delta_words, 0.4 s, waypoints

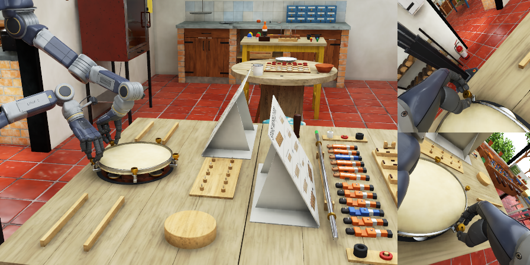R -371 581 1419, 0 100 0, 77 0 -63, 20, tips 13 28 124, 24 62 124, 6 64 125, -10 43 56, -22 42 51. L -340 583 1591, 0 100 -1, 89 0 -46, 20, tips 16 -29 124, 24 -63 125, 7 -64 126, -10 -43 56, -22 -42 51. Base. Camera 654, 0 33 94, 100 1 0

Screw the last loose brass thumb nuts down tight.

R left 1 down 1 ccw 47 open 3t500499500i500503500m500502500r500499500l501499501 L left 1 away 1 ccw 47 open 6t500502500i500496500m500497500r500501504l500501504 B500500500
